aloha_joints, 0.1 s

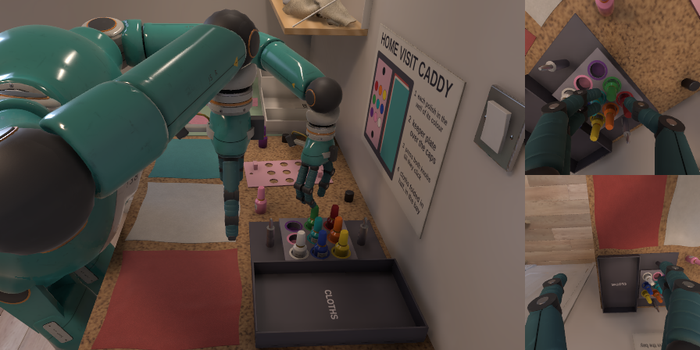R joints 99 91 -55 129 114 -98 -26, 353 -263 1051, 0 0 -100, 0 100 0, 126, tips 0 -75 146, 12 74 147, -12 74 147. L joints 107 30 -82 72 -86 80 110, 541 -16 887, 1 -3 -100, 71 71 -1, 32, tips 0 25 146, 12 -24 147, -12 -24 147. Torso joints 442. Base. Camera 354 -786 1411, 7 85 -52, 100 -7 3
[1.864, 0.519, -1.435, 1.265, -1.496, 1.404, 1.916, 0.25, 0.000, 0.025, 0.146, 0.012, -0.024, 0.147, -0.012, -0.024, 0.147, 1.733, 1.594, -0.962, 2.251, 1.982, -1.705, -0.445, 1.00, 0.000, -0.075, 0.146, 0.012, 0.074, 0.147, -0.012, 0.074, 0.147, 0.442, 0.000, 0.000, 0.000]

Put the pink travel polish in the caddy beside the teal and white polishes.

[1.869, 0.580, -1.432, 1.377, -1.495, 1.411, 1.971, 0.25, 0.000, 0.025, 0.146, 0.012, -0.023, 0.147, -0.012, -0.024, 0.147, 1.733, 1.593, -0.962, 2.251, 1.982, -1.705, -0.444, 1.00, 0.000, -0.075, 0.146, 0.012, 0.074, 0.147, -0.012, 0.074, 0.147, 0.442, 0.000, 0.000, 0.000]
